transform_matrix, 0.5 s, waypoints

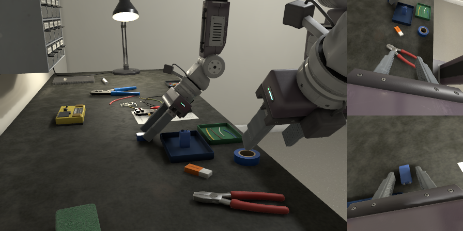R 570 -260 22, 71 0 -71, 0 -100 0, 54. L 439 186 168, 0 -70 -71, -100 0 0, 54. Camera 666 584 344, -19 -93 -31, -98 20 -1
right matrix: 0.707 0.002 0.707 0.570 0.001 -1.000 0.002 -0.260 0.707 -0.001 -0.707 0.022; gripper: 0.054
left matrix: 0.000 -1.000 0.000 0.439 -0.710 0.000 -0.704 0.186 0.704 0.000 -0.710 0.168; gripper: 0.054

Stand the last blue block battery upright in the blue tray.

right matrix: 0.708 0.002 0.707 0.570 0.001 -1.000 0.002 -0.260 0.707 0.000 -0.708 0.021; gripper: 0.015
left matrix: 0.000 -1.000 0.000 0.439 -0.711 0.000 -0.703 0.186 0.703 0.000 -0.711 0.168
